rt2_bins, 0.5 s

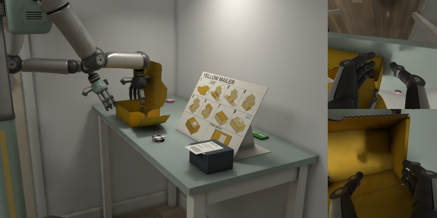R 556 41 85, 6 22 -97, 11 97 23, 91, tips 0 -55 145, 23 54 147, 0 54 147, -23 53 147. L 421 122 60, 38 -21 -90, 12 98 -17, 33, tips 0 26 144, 23 -25 147, 0 -25 147, -23 -25 146. Base. Camera -198 -1560 526, 48 84 -27, 87 -49 0

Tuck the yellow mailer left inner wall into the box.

0 129 130 140 126 118 127 90 128 128 128 128 128 128 128 129 128 128 129 128 129 128 128 128 128 128 186 128 129 129 128 128 128 128 128 128 128 128 128 128 128 128
